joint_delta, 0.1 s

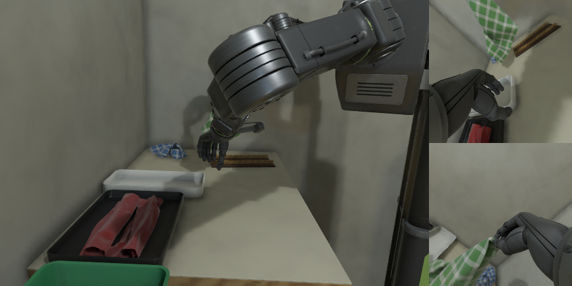R joints 106 57 -92 138 41 -62 75, 486 -93 398, 45 19 -87, 81 33 49, 0, tips 14 38 102, 18 47 105, 4 46 104, -11 42 103, -24 44 92. L joints 61 67 -94 131 27 -36 46, 410 137 122, 13 -12 -98, -73 67 -17, 37, tips 12 -15 104, 17 -64 105, 3 -64 105, -11 -65 102, -23 -66 92. Torso joints 833. Base. Camera 66 878 373, 41 -88 -24, -90 -43 2

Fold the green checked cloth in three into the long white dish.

R507501489501498516500500t501513494i499490496m500497499r500500500l500500500 L503506496498508510489499t500500500m500500500r500500500l500500500 T501 B500500500
